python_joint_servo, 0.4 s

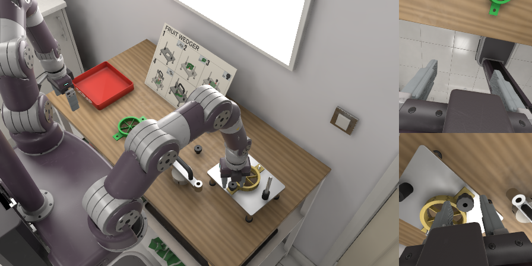R joints 2 50 27 82 -1 20 128, 473 -205 1025, 0 0 -100, -77 64 0, 48. L joints 50 13 32 121 0 14 -49, 239 399 1155, 0 1 -100, 0 -100 -1, 94. Torso joints 964. Base. Camera -82 -601 2129, 44 45 -78, 71 -70 0
right.servo_j([0.038, 0.871, 0.478, 1.434, -0.012, 0.356, 2.242])
right.gripper.move(0.048)
left.servo_j([0.867, 0.219, 0.550, 2.116, -0.005, 0.246, -0.863])
left.gripper.move(0.094)
torso.move(0.964)
base.move(0.000, 0.000, 0.000)

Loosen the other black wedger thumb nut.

right.servo_j([0.038, 0.901, 0.483, 1.414, -0.016, 0.338, 2.243])
left.servo_j([0.868, 0.218, 0.550, 2.117, -0.005, 0.246, -0.864])
